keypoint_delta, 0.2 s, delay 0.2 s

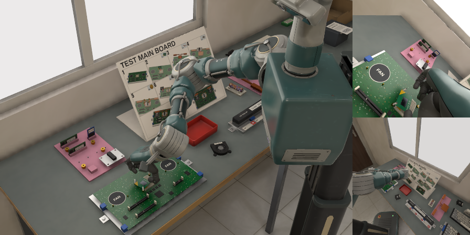R -105 949 884, 0 100 0, -81 0 59, 29, tips 16 16 107, 16 77 108, 6 43 74, -10 40 66, -21 39 60. Base. Camera 1802, 0 63 78, 100 0 0

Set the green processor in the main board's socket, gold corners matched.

R501524500499500499499500499t500500500i500500500m500500501r500500500l500500500 B500500500
